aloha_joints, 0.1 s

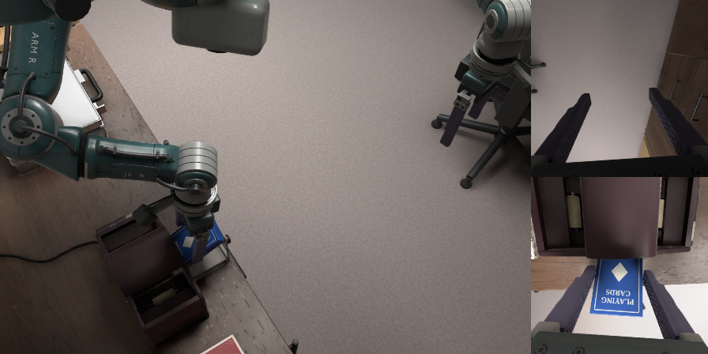R joints 50 43 -82 100 58 -85 -24, 276 -199 962, -9 -13 -99, -99 12 7, 65. L joints 58 50 -58 79 69 -90 -145, 393 298 1065, 3 -2 -100, 21 -98 3, 80. Torso joints 755. Camera 692 -319 1797, -45 30 -84, 55 84 1
[1.008, 0.868, -1.012, 1.379, 1.211, -1.567, -2.525, 1.00, 0.876, 0.743, -1.438, 1.749, 1.016, -1.483, -0.416, 0.82, 0.755]

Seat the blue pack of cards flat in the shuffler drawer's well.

[1.008, 0.868, -1.012, 1.379, 1.210, -1.567, -2.524, 1.00, 0.876, 0.747, -1.438, 1.730, 1.015, -1.473, -0.435, 0.76, 0.755]
